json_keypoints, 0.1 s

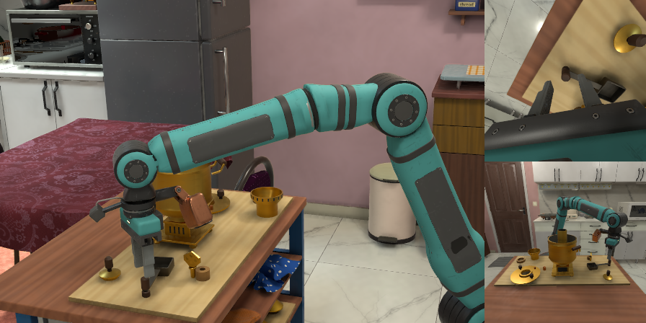R 823 171 84, -1 0 -100, 50 -87 0, 44. Camera 589 1464 722, 2 -95 -31, -100 -1 -3
{"arm": {"points": [823.9, 171.1, 203.7, 807.1, 198.7, 83.7, 839.2, 142.9, 83.6]}}

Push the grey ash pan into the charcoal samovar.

{"arm": {"points": [824.2, 171.0, 200.3, 807.3, 198.6, 80.3, 839.5, 142.8, 80.2]}}
